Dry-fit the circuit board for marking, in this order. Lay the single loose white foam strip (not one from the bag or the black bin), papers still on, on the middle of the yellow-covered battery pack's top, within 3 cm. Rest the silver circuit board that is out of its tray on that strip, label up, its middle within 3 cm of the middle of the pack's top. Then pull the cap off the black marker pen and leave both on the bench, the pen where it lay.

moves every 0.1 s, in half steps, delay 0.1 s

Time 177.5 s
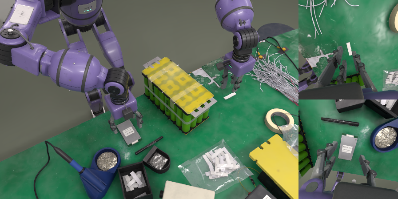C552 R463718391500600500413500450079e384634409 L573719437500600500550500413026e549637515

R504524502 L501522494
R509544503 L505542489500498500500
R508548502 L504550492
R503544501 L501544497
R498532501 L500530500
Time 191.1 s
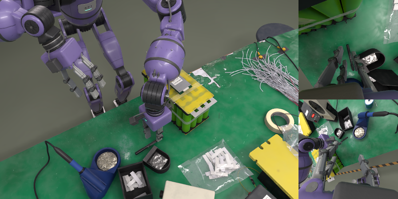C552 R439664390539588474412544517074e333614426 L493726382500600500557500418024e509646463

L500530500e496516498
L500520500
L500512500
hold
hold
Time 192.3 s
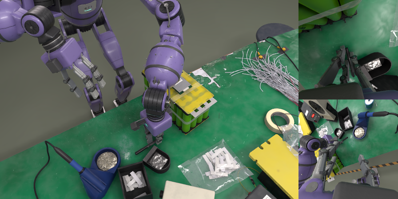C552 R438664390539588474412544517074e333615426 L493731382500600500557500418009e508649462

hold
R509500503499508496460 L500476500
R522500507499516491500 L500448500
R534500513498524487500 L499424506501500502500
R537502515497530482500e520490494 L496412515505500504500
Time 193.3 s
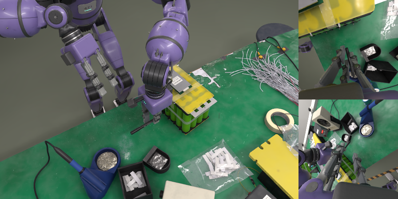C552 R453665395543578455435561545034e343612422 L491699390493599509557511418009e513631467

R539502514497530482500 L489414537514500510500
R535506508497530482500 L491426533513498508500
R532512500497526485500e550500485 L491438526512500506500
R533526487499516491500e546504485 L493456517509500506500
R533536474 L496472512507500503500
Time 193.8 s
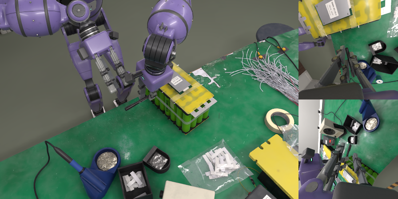C552 R464668397540570442460571558034e357613417 L488677399485597520555525420009e513624469

R527538472 L499488506
R518530477 L500496500
R510522483
R508516487
hold
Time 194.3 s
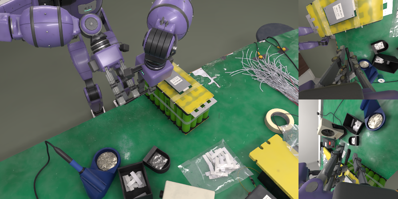C552 R468676391540571442460571558034e362617414 L488675400485597522555526421009e513623469

hold
R500500500
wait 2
R500500500500500500473
hold
R501498502
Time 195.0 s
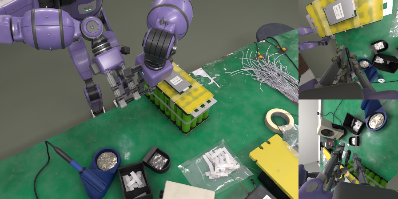C552 R469676390540571442460571558034e362617414 L488675400485597521555526421009e513623469

hold
hold
hold
hold
hold
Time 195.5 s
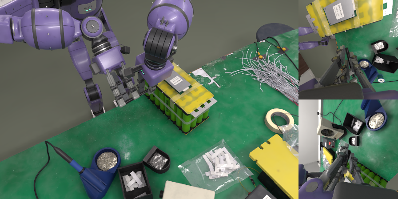C552 R469676391540571442460571558011e362617414 L488675400485597521555526421009e513623469

R495500496
R490500492
R485500489
R481500486
R476500483
R471500479e470496509
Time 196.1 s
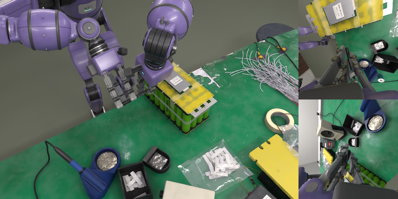C552 R466676388540571442460571558011e357618415 L488675400485597521555526421009e513623469

R471500479
R475500485
R487500492
hold
hold
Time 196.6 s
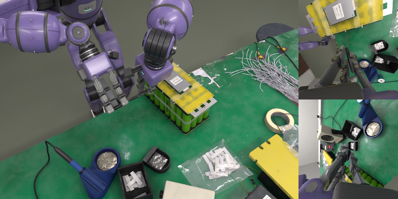C552 R460676384541571442460571558011e352617416 L488675400485597521555526421009e513623469

R492518503506500505500 L502526489496500498500
R482538505514500510500 L506556477491500494500
R474556508522500514500e499506498 L509582467490500492500e500528493
R469568512527500518500 L511594460486500490500
R467572513528500519500 L513600459483500490500
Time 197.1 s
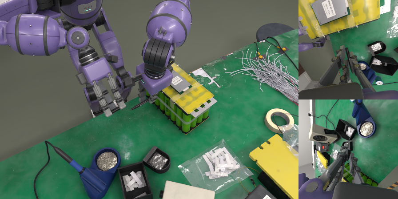C552 R456685386534580451454560566011e352619416 L489689394490598516556519419009e512629467

R466574514528500519500 L513602459483500490500
R466572514528500519500 L512602458483500490500
R466572514528500519500 L511602460483500490500e491546487
R466572514529500521500e520516491 L508596473488500494500e490544490
R467572513528500519500 L507584485e490542492
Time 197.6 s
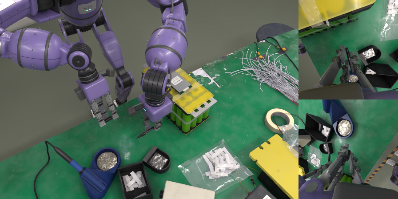C552 R446706390517595475446530578011e355625414 L492717383499600502557502418009e510643463

R469568512528500519500 L503564493
R466570511525500519500 L501546497499500498500
R474564511520500515500 L500530500
R481556508514500510500 L499520503
R492542503506500505500
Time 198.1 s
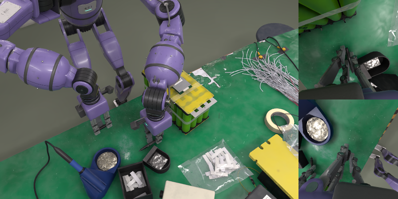C552 R438724393501600498443502582011e361633411 L493731382500600500557500418009e508650462

R498532501 L500502500
R500522500
R500516500
R500508500
hold
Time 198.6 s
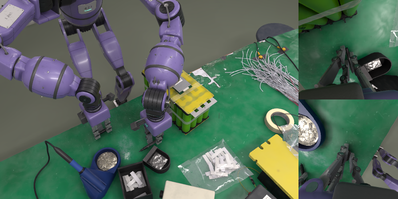C552 R438731393500600500443500582011e362636410 L493731382500600500557500418009e508650462

hold
R500502500500500500534 L500502500500500500515
hold
hold
hold
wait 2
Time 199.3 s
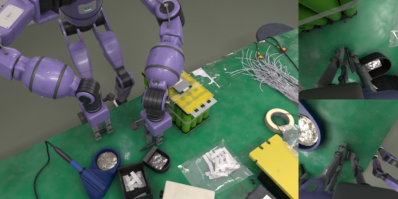C552 R438731393500600500443500582039e362636410 L493731382500600500557500418024e508650462

hold
hold
R499490498 L500488500
R499468498e497480502 L500466500
R500438500e493464507 L500436500
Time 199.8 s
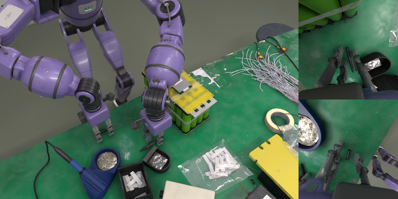C552 R437728393500600500443500582045e362634410 L493728382500600500557500418024e509648463

R499416506 L497414502
R497406507 L495406506
R493406507 L494406509e510446510
R494412509 L494414509e506450508
R494424509 L494424509e504460509
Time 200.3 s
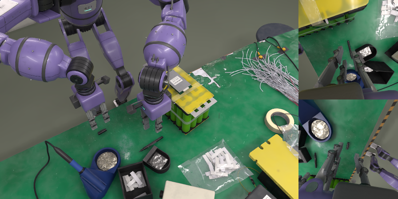C552 R436704395500600500443501582045e356623414 L492704384500600500557500418024e512634465

R496442508 L496442508e502468506
R497462507 L496462505
R497478502 L497480502
hold
L500498500
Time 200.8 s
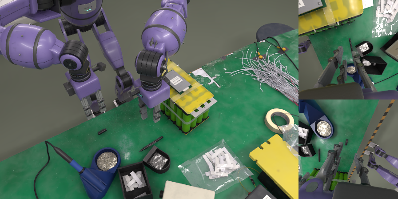C552 R435694396500600500443500582045e354619415 L491694385500600500557500418024e512629467

hold
hold
hold
hold
hold
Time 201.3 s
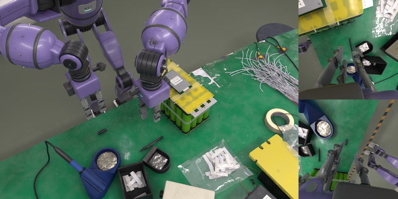C552 R435694396500600500443500582045e354619415 L491694385500600500557500418024e512629467

hold
hold
hold
hold
hold
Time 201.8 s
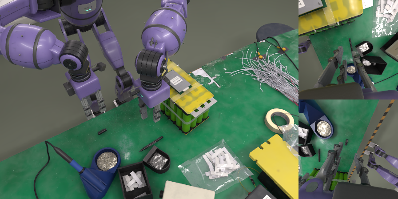C552 R435694396500600500443500582045e354619415 L491694385500600500557500418024e512629467

done
